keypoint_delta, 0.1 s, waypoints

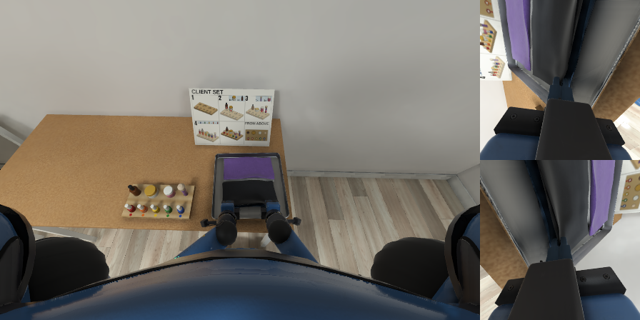R 127 785 262, -1 75 66, -2 -66 75, 5. L -49 785 259, -1 75 67, 2 67 -75, 5. Base. Head 0 58. Camera 827, 0 85 53, 100 0 0

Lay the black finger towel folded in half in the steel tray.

R499503498501513485500488514 L500502499500514484499489513 B500500500 E496499
